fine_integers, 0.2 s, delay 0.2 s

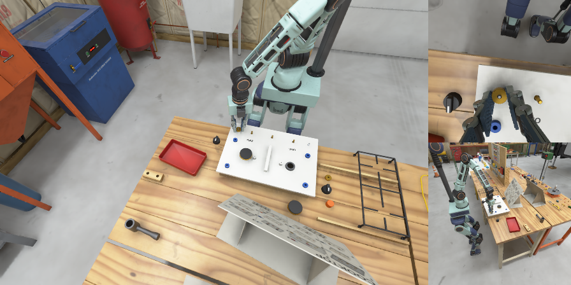R 335 -167 943, 0 0 -100, -39 92 0, 23. Base. Camera 934 -41 1717, -52 -22 -82, -31 95 -6
33466,-16673,94348,6185,-30772,-51,2309,0,0,0

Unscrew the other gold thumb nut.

33468,-16676,94351,18094,-25618,-145,1250,10,1,-2
